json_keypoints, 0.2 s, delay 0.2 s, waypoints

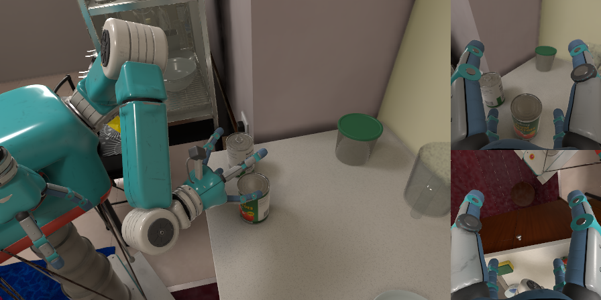R 351 50 1149, 0 0 -100, 0 100 0, 126, tips 0 -73 123, 72 0 123, 0 72 123, -72 0 123. L 443 387 1121, -14 98 -13, 69 19 70, 126, tips 0 73 123, 72 0 123, 0 -73 124, -73 0 123. Camera 760 120 1533, -59 45 -67, 66 75 -8
{"right": {"points": [350.9, 49.7, 1268.6, 350.8, -23.4, 1148.6, 350.8, 122.7, 1148.7], "thumb": [0.0, -72.5, 123.2], "index": [72.4, 0.0, 123.3], "middle": [0.0, 72.4, 123.3], "ring": [-72.4, 0.0, 123.3]}, "left": {"points": [459.6, 268.7, 1136.7, 493.8, 400.2, 1172.3, 392.9, 372.9, 1070.2], "thumb": [0.0, 73.3, 122.9], "index": [72.4, 0.0, 123.3], "middle": [0.0, -72.8, 123.6], "ring": [-72.8, 0.0, 123.2]}}

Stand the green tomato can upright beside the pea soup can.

{"right": {"points": [350.9, 50.0, 1268.7, 350.9, -23.0, 1148.7, 350.9, 123.1, 1148.7]}, "left": {"points": [460.3, 266.2, 1143.9, 494.4, 397.8, 1179.6, 393.5, 370.5, 1077.5], "thumb": [0.0, 73.8, 122.6], "index": [72.8, 0.0, 123.5], "middle": [0.0, -73.7, 123.4], "ring": [-73.1, 0.0, 123.3]}}
